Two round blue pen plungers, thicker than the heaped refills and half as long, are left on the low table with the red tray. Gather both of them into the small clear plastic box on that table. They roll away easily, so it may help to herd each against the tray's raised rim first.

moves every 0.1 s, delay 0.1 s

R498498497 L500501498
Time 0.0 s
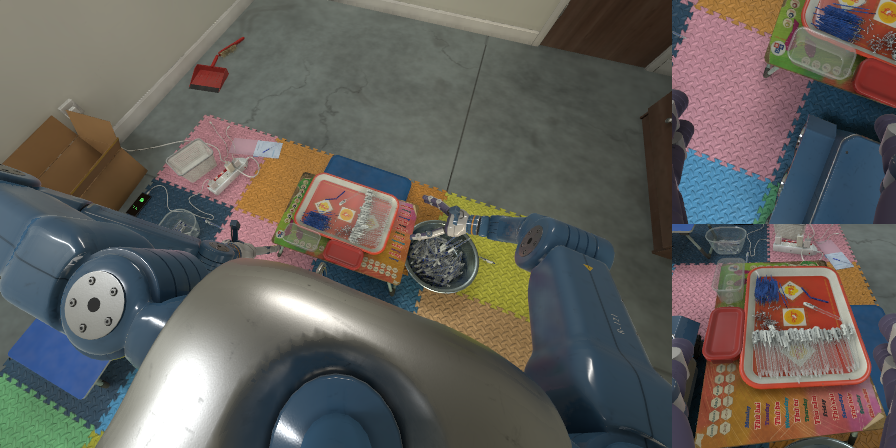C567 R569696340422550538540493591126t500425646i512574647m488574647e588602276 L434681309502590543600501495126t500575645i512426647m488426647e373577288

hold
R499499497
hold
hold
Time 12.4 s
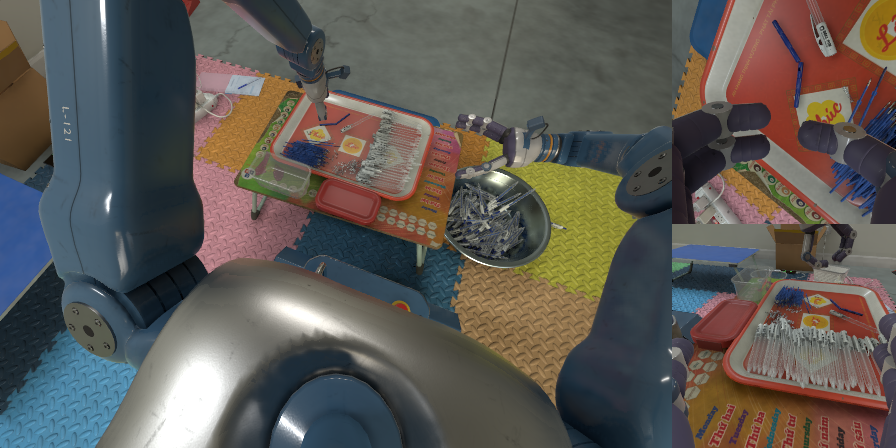C567 R571619350404519519517493598126t500425646i512574647m488574647e594559282 L488628395512591539510538408017t500518630i512484630m488484630e459518316

R499521498e499531502 L499521499e503527504
R499518498e499528502 L499519499e502526503
R500513498e499524501 L499514499e502522502
R499508499 L499509499e502516502
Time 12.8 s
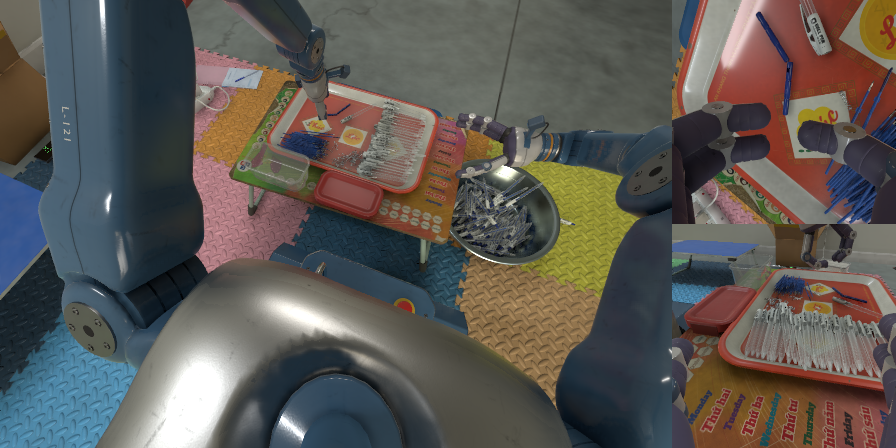C567 R571618350404519519517493598126t500425646i512574647m488574647e594559282 L488627396512591539510538408017t500518630i512484630m488484630e459518316

hold
R499501499
hold
hold
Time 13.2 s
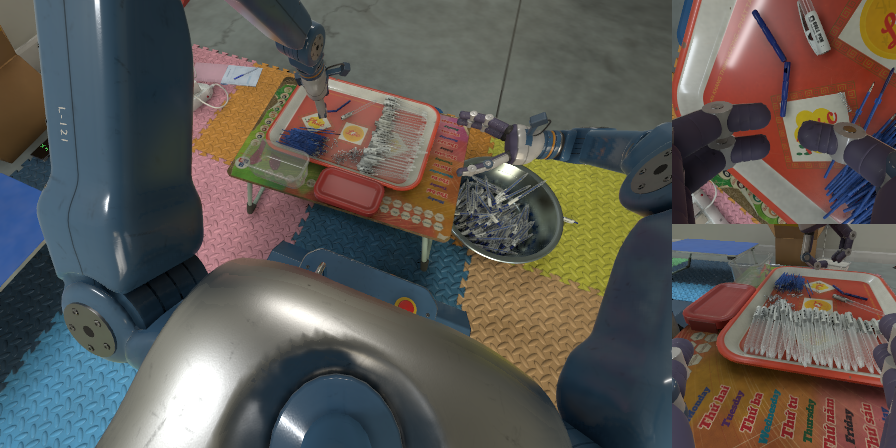C567 R571617350404519519518493598126t500425646i512574647m488574647e594559282 L488626396512591539510538408017t500518630i512484630m488484630e459518316

hold
L500505503497500501500
L501509507494500502500
L502512509490500503500
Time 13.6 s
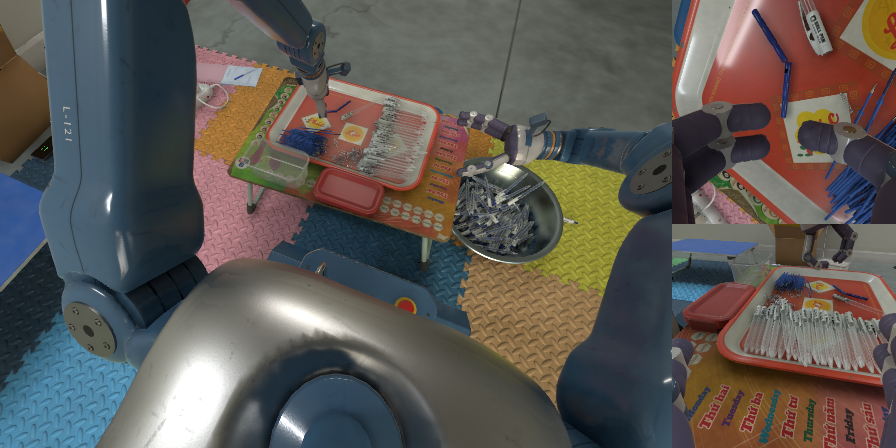C567 R571617350404519519518493598126t500425646i512574647m488574647e594559282 L489627397511592537510536407017t500518630i512484630m488484630e459519317

L503512509488500504500
L503514509486500504500
L502515508486500504500
L501515506487501504500
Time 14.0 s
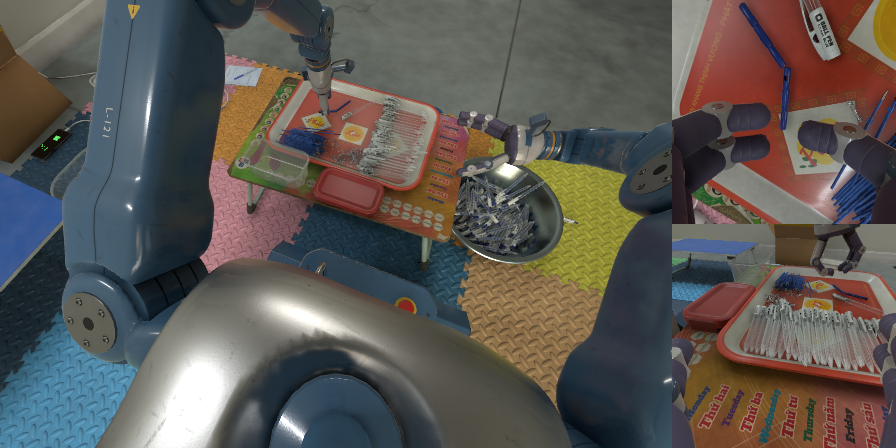C567 R571617350404519519518493598126t500425646i512574647m488574647e594559282 L490633400506598520509519402017t500518630i512484630m488484630e463529323

L501516505487501504500
L501517503489500503500
L500518501491500503500
L499517499
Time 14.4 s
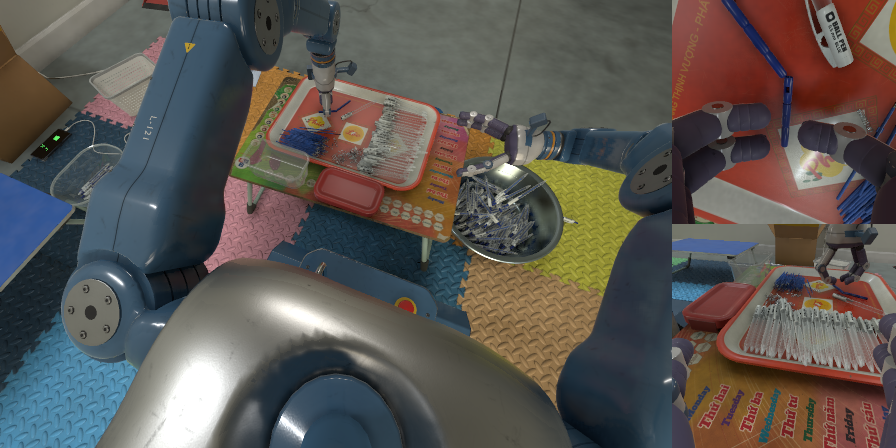C567 R571617350404519519518493598126t500425646i512574647m488574647e594559281 L490639402501600502508502400017t500518630i512484630m488484630e467544329

L499515498
L499508498
hold
hold
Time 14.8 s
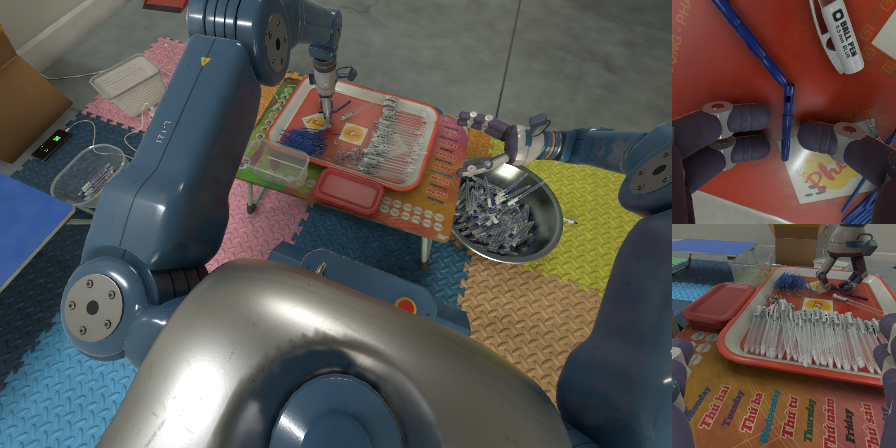C567 R571617350404519519518493598126t500425646i512574647m488574647e594559282 L490643403500600500507500400016t500517629i512484630m488484630e468550331

hold
Li500499501m500499501
Lt500495501i500504501m500504501
L499505497
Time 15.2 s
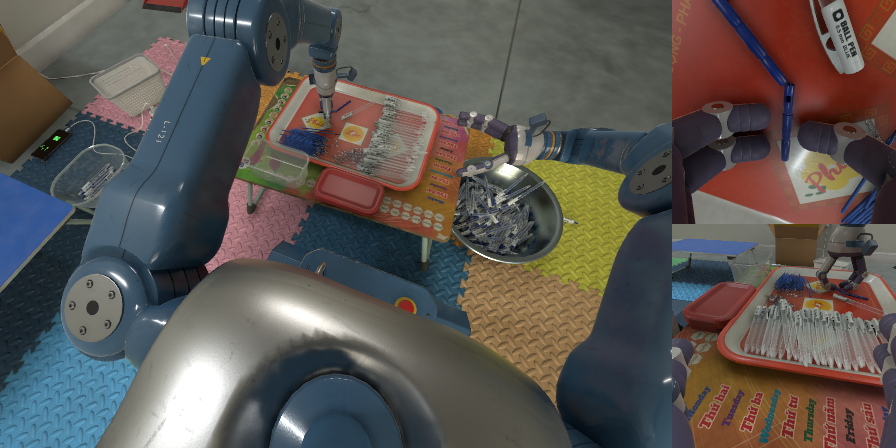C567 R571617350404519519517493598126t500425646i512574647m488574647e594559282 L490643403500600500507500400016t500517629i512484630m488484630e468550331

Li500504501m500504501
Lt500497500i500505500m500505500
Lt500498500i500505500m500505500
Lt500497501
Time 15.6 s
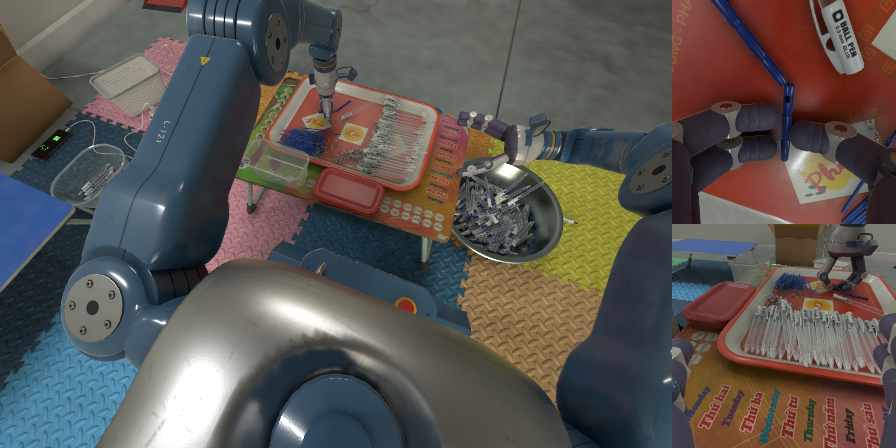C567 R571617350404519519517493598126t500425646i512574647m488574647e594559282 L490643403500600500507500400005t500512629i512489630m488489630e468550331

L499505497i500504501m500504501
Lt500502501i500499501m500499501
Lt500500499i500501499m500501499
Lt500499499
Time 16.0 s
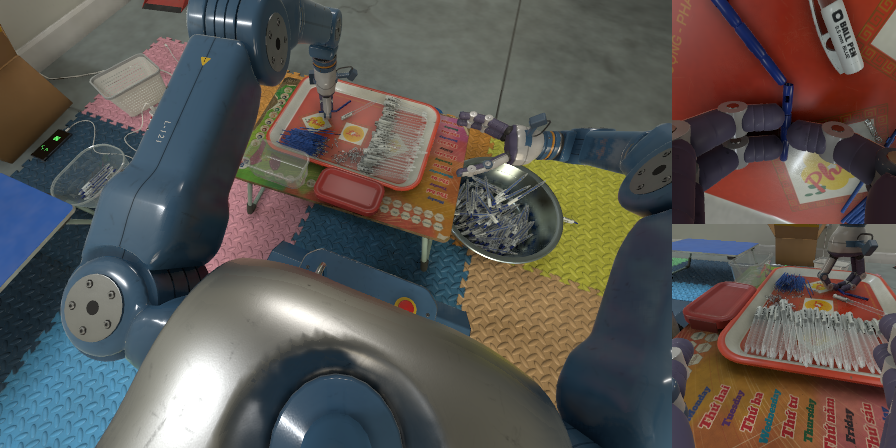C567 R571617350404519519517493598126t500425646i512574647m488574647e594559282 L490643403500600500507500400001t500511629i512492630m488492630e468550331

Lt500498499i500502500m500502500
hold
hold
L499499497
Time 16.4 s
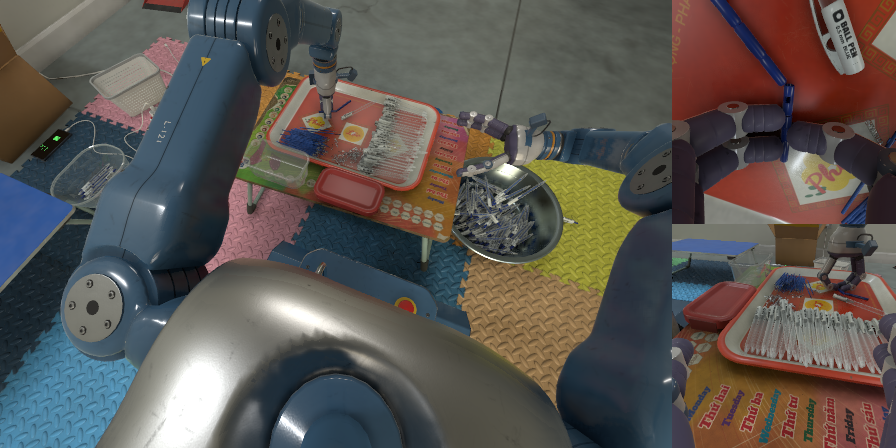C567 R571617350404519519517493598126t500425646i512574647m488574647e594559282 L490643403500600500507500400001t500511628i512492629m488492629e468550331

L499493497
L499484497500499500500
L498476497501498500500t500497499i500502499m500502499
L496470495504494499500
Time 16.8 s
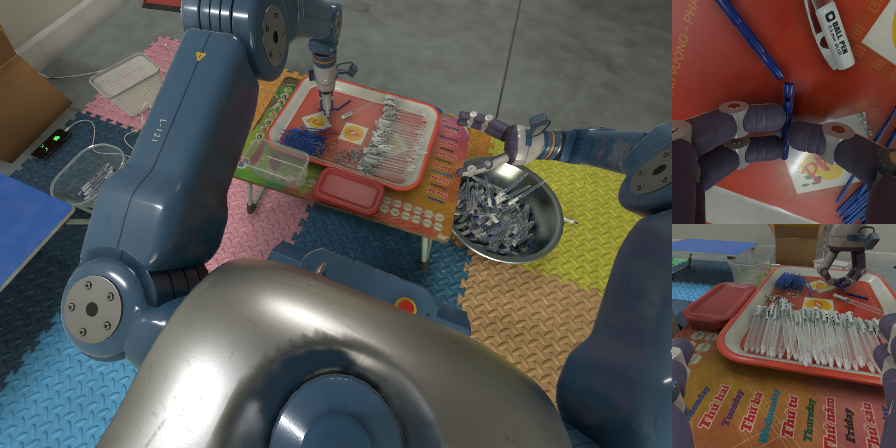C567 R571617350404519519517493598126t500425646i512574647m488574647e594559282 L490638402500600500508500400001t500511628i512493630m488493630e468548330

L494469490506490498500
L490472484508486498500
L486477480508484498500
L482482475508483498500
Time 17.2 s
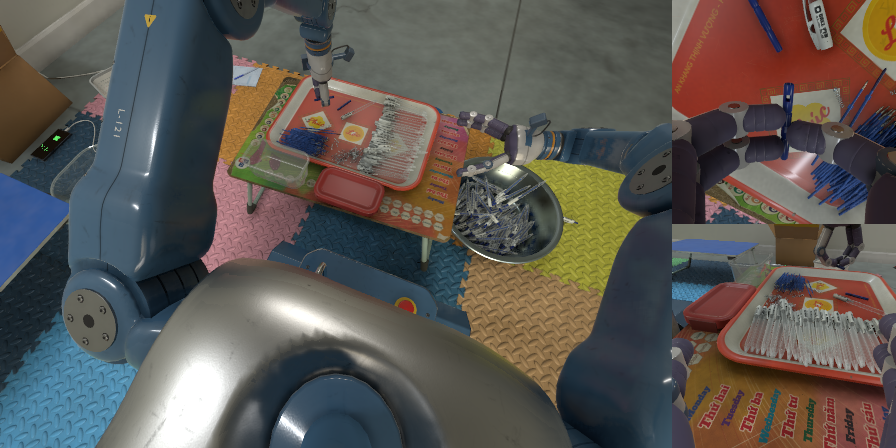C567 R571617350404519518517493598126t500425646i512574647m488574647e594559282 L487627398501600509523509403001t500510629i512493630m488493630e464532325

L481487471507482498500
L481492469506482498500
L480494469504482499500
L479496468503482500500
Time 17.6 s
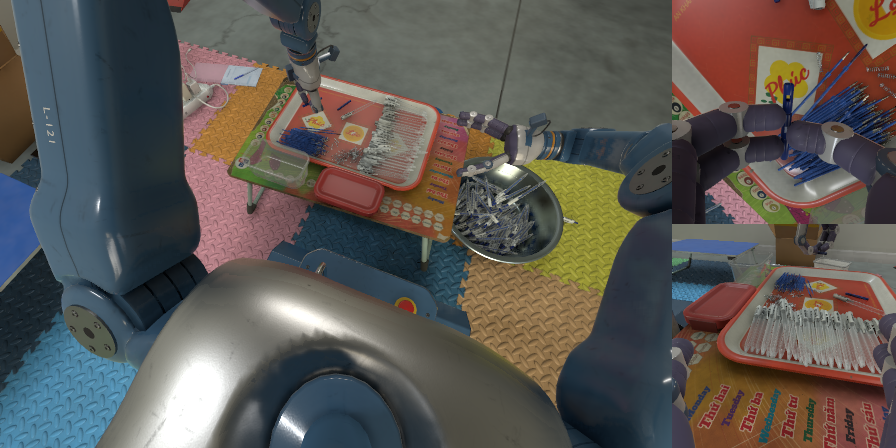C567 R571617350404519518517493598126t500425646i512574647m488574647e594559282 L480621387501598520547517413000t500510629i512493630m488493630e456516315

L478498468502481501500
L478500468501480502500
L478500468501480503500
L478501469500481504500
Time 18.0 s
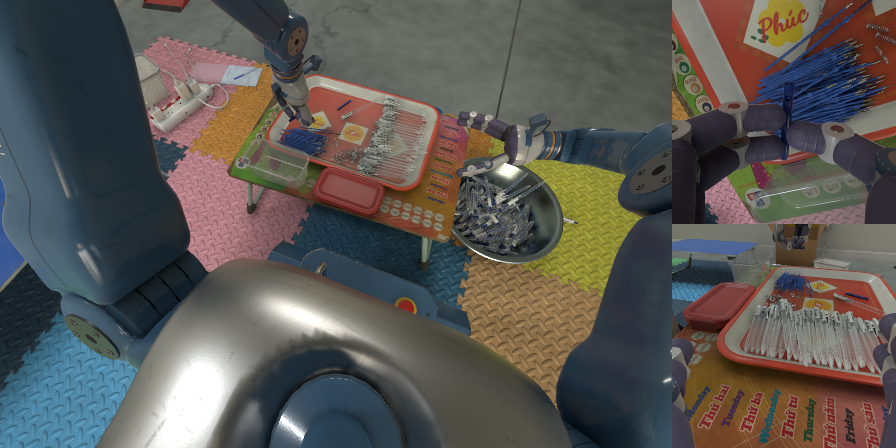C567 R571617350404519519517493598126t500425646i512574647m488574647e594559282 L471620374495597522568520429000t500510629i512493630m488493630e450508307

L478503470499481504500
L479505471498481505500
L480505472498482506500
L481507472498483507500
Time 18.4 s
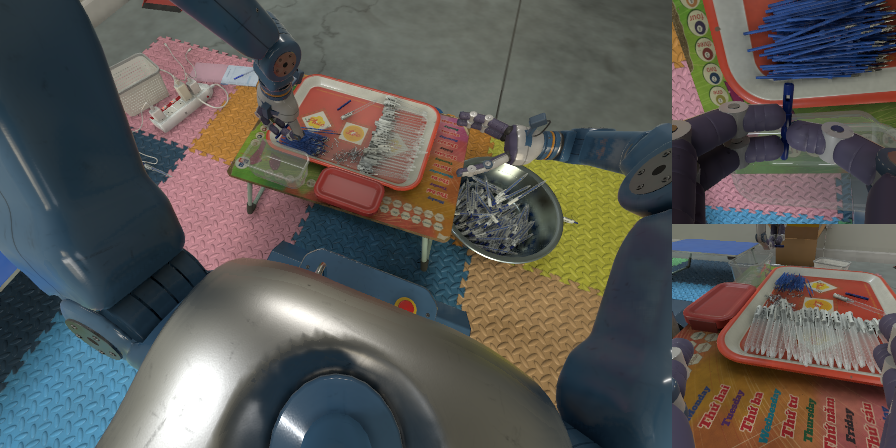C567 R571617350404519519517493598126t500425646i512574647m488574647e594559282 L463621362484597518583523449000t500510629i512493630m488493630e446505303

L482508474498485507500
L484509477498490505500
L488508483498495502500
L492506490499498501500
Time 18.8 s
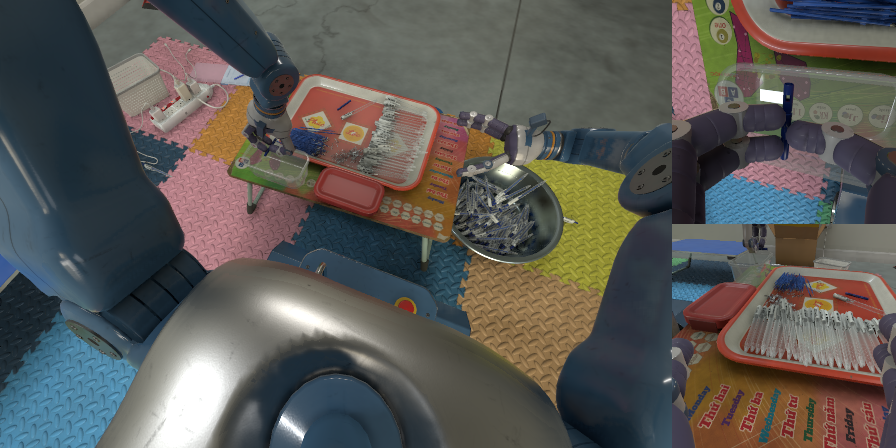C567 R571617350404519519517493598126t500425646i512574647m488574647e594559282 L456624352474596512588529463000t500510629i512493630m488493630e446504302

L496503496
hold
hold
hold
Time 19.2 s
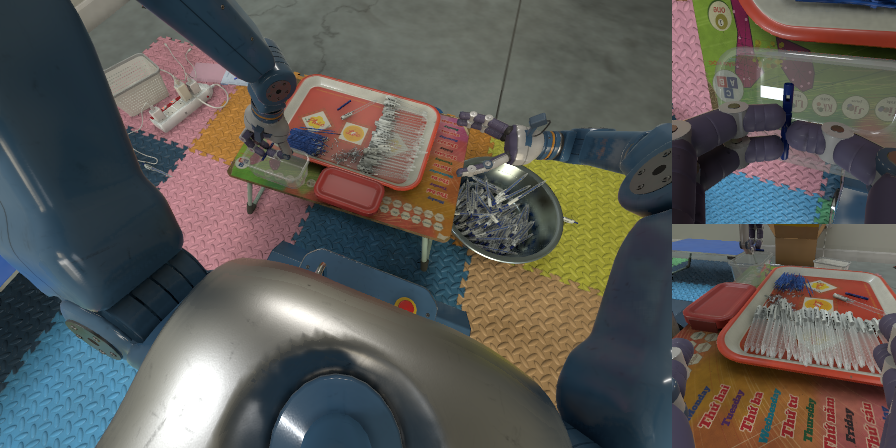C567 R571617350404519519518493598126t500425646i512574647m488574647e594559282 L455625350473596511589529464000t500510629i512493630m488493630e445504302

L498511499
L497522498500499500500
L497530498
L498531499
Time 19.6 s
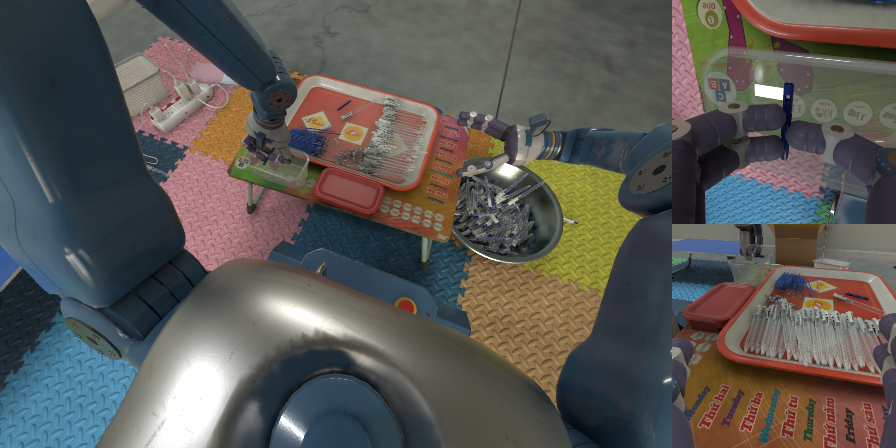C567 R571617350404519519518493598126t500425646i512574647m488574647e594559282 L455630350473596510589529465000t500510629i512493630m488493630e446506305

L498527499
L498520499
L498511499
hold
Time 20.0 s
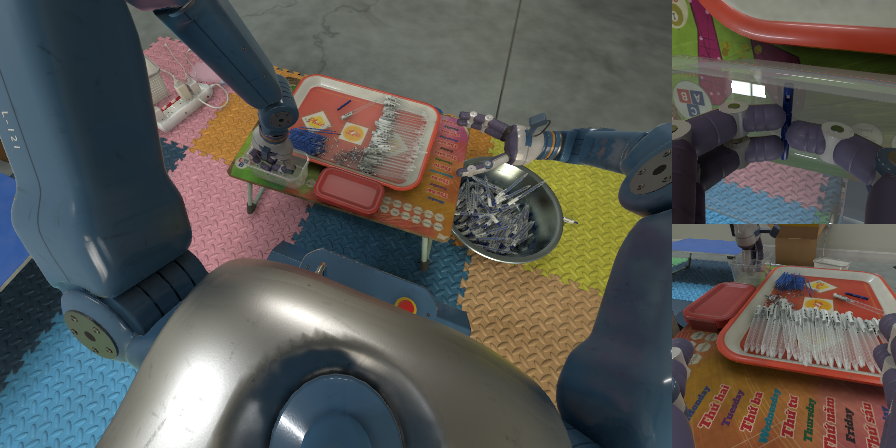C567 R571617350404519519518493598126t500425646i512574647m488574647e594559282 L455639350473596510589529465000t500510629i512493630m488493630e449513312

hold
hold
Lt500499499i500501499m500501499
Lt500499500i500501500m500501500
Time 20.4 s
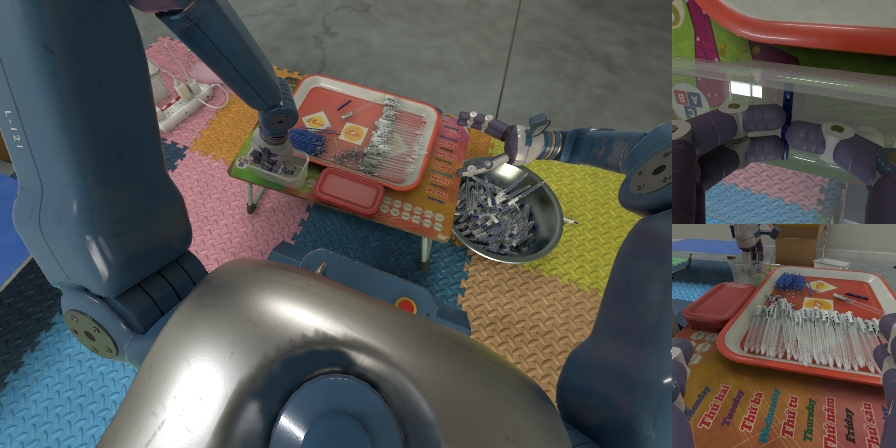C567 R571617350404519519518493598126t500425646i512574647m488574647e594559282 L455640350473596510589529465000t500510629i512493630m488493630e449513313

L499501499t500502500i500498500m500498500
Lt500505500i500495500m500495500
Lt500508500i500491500m500491500
L498501499t500506500
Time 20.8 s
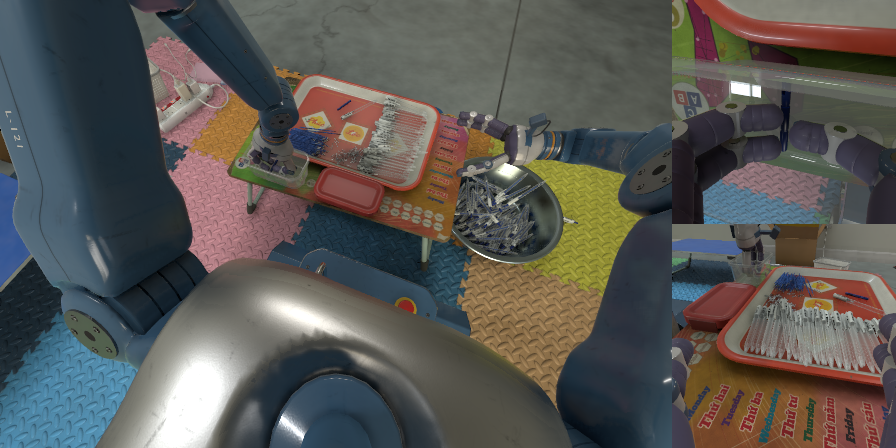C567 R571617350404519519517493598126t500425646i512574647m488574647e594559282 L455640350473596510589529465006t500513629i512490630m488490630e449513312

hold
hold
hold
hold
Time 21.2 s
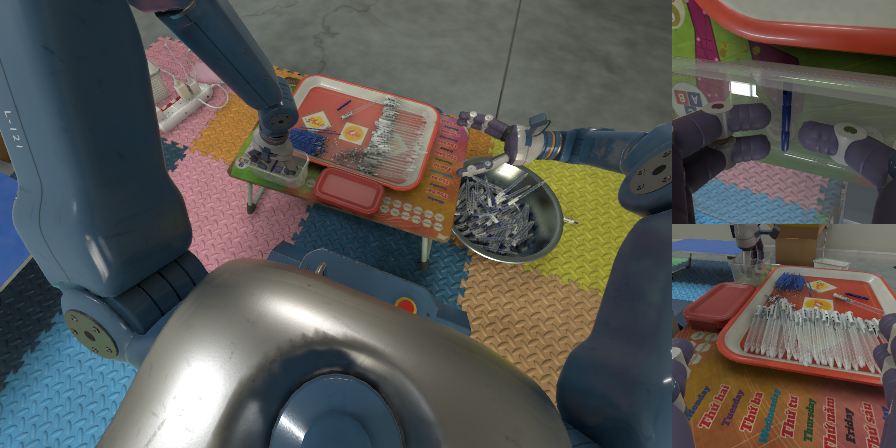C567 R571617350404519519517493598126t500425646i512574647m488574647e594559282 L455640350473596510589529465017t500518629i512484630m488484630e449513312

hold
hold
L499496499
L499486499
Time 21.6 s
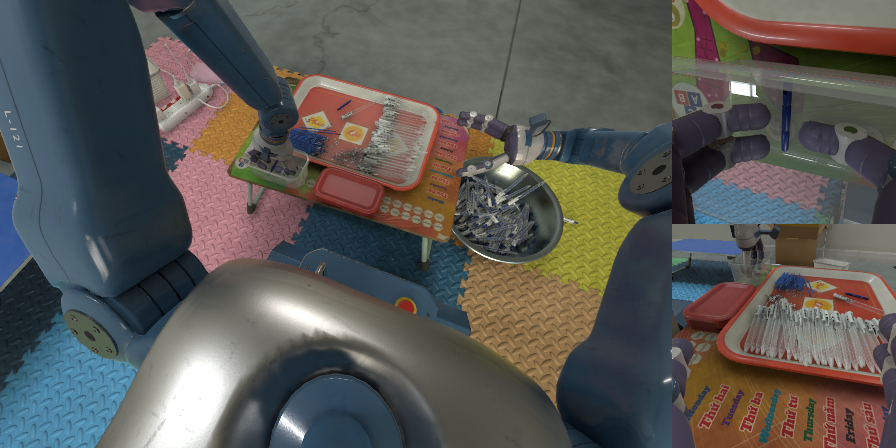C567 R571617350404519519517493598126t500425646i512574647m488574647e594559282 L455640350473596510589529465017t500518629i512484630m488484630e449513312

L499474500
L500462501501500499500
L507460508502503497500
L518468520505506493500
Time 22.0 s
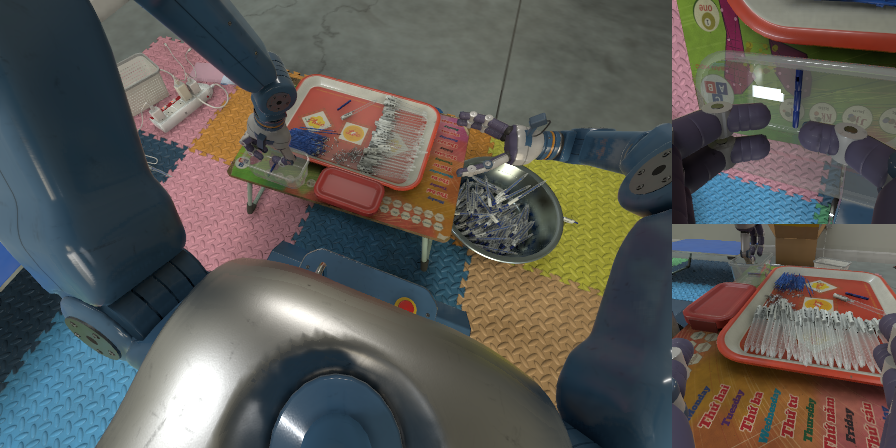C567 R571617350404519519517493598126t500425646i512574647m488574647e594559282 L455627351474596511589528465017t500518629i512484630m488484630e446507306

L526481531507509489500
L530490536508511487500
L532494537509512488500
L534497538509512490500
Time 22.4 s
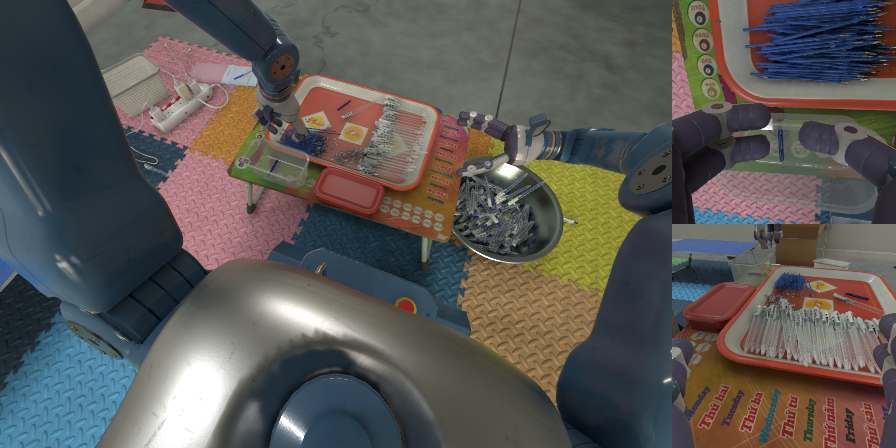C567 R571617350404519519517493598126t500425646i512574647m488574647e594559282 L467619364491597523587519455017t500518629i512484630m488484630e445504301

L535499539509512491500
L536501540509512492500
L536503541508512494500
L536505541507511496500
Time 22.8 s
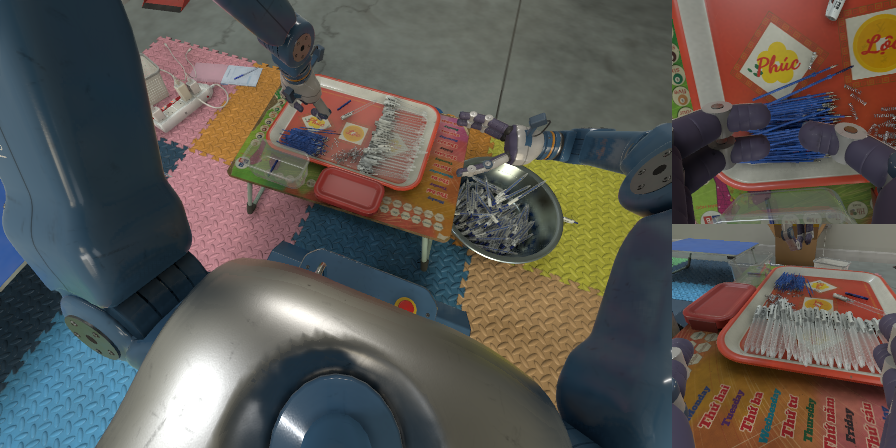C567 R571617350404519519518493598126t500425646i512574647m488574647e594559282 L480618378505594533582515444017t500518629i512484630m488484630e453507305

L535508540506510497500
L531511536505509499500
L525513529503507500500
L517515520502504500500
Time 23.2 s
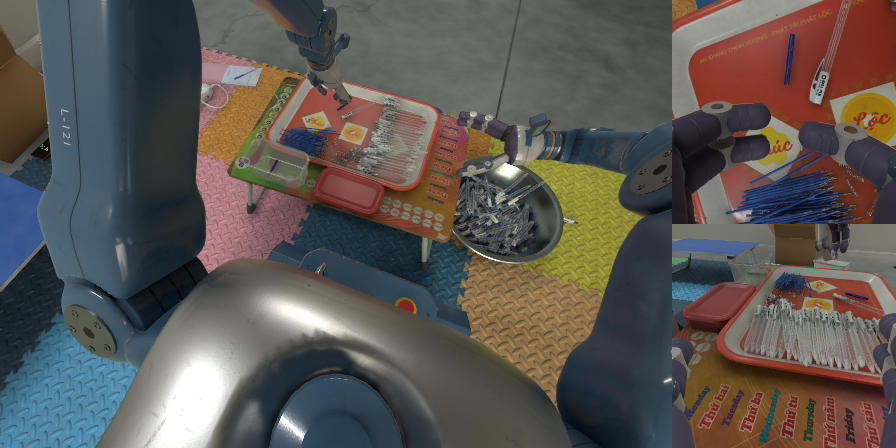C567 R571617350404519519518493598126t500425646i512574647m488574647e594559282 L496621397513591539573518434017t500518629i512484630m488484630e464516313

L508512511
L503507504
hold
hold
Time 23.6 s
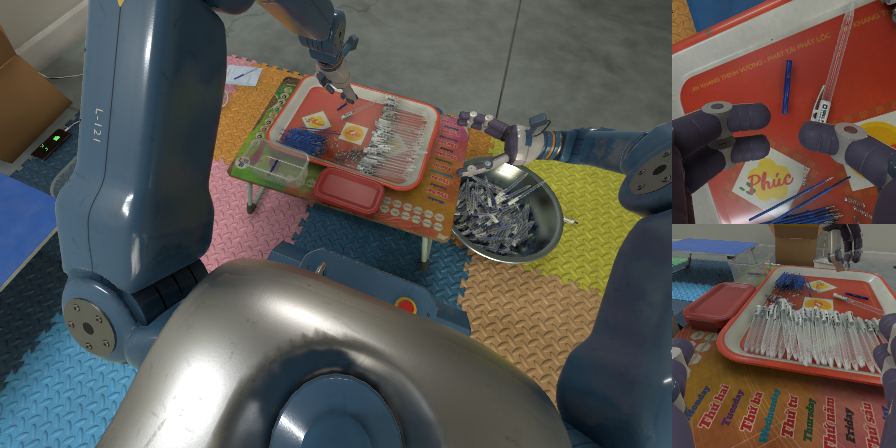C567 R571617350404519519518493598126t500425646i512574647m488574647e594559282 L500625401514591540571519432017t500518629i512484630m488484630e468522317

hold
hold
hold
L500500500
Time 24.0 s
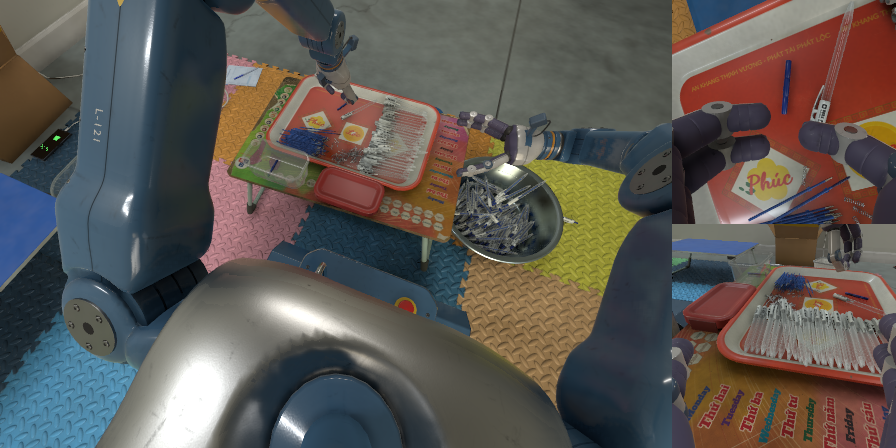C567 R571617350404519519517493598126t500425646i512574647m488574647e594559282 L500625401514591540571519432017t500518629i512484630m488484630e468522317

hold
hold
hold
L501504503498500501500
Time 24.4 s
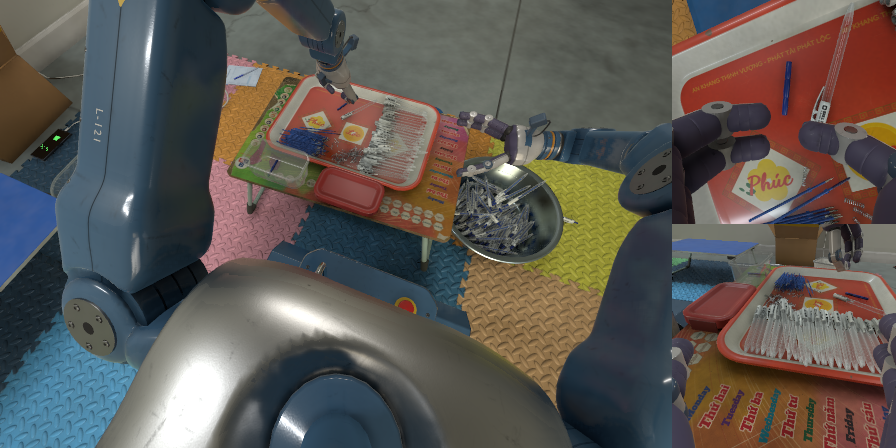C567 R571617350404519519517493598126t500425646i512574647m488574647e594559282 L500625401514591540571519432017t500518629i512484630m488484630e468522317

L503508507495500502500
L504512509491500503500
L504513510489500504500
L504514509488500504500
